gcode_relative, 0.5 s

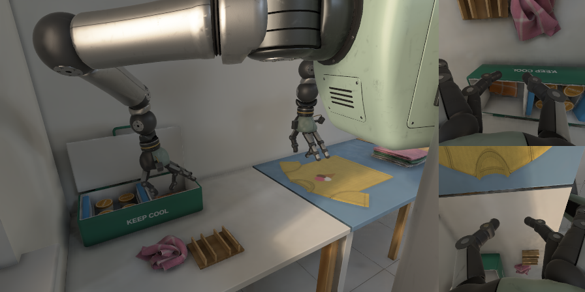R 531 -67 213, 2 0 -100, -95 -30 -2, 44, tips 0 -32 145, 23 103 129, 0 30 147, -23 102 129. L 434 472 171, 3 -14 -99, -19 97 -14, 36, tips 0 28 145, 23 -102 129, 0 -26 147, -23 -101 131. Base. Camera -312 401 573, 93 -15 -34, -17 -98 -3

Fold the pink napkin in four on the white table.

T1 G91 G1 X0.0 Y0.0 Z0.0 A0.0 B0.0 C0.0 S44.9
T2 G91 G1 X-115.0 Y0.7 Z-12.9 A6.0 B1.7 C-6.5 S35.6
